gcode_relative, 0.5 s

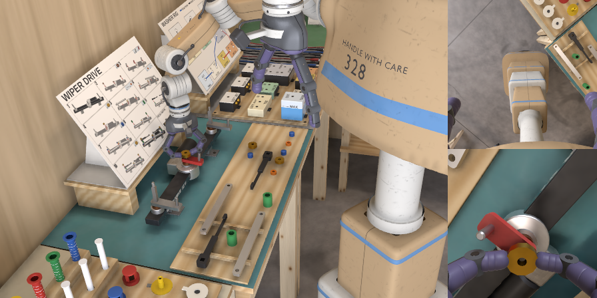R 258 -564 77, -1 0 -100, 97 -26 -1, 22, tips 0 -20 129, 0 19 130. L 347 21 526, 0 0 -100, 0 -100 0, 126, tips 0 75 146, 0 -74 147. Base. Camera 802 607 915, -42 -73 -54, -84 54 -7

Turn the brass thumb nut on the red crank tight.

T1 G91 G1 X-0.3 Y0.4 Z-0.7 A-0.2 B-0.2 C8.4 S35.8
T1 M100 (thumb) 0.0 -13.7 4.1
T1 M100 (index) 0.0 19.3 5.6
T2 G91 G1 X-0.1 Y0.3 Z0.0
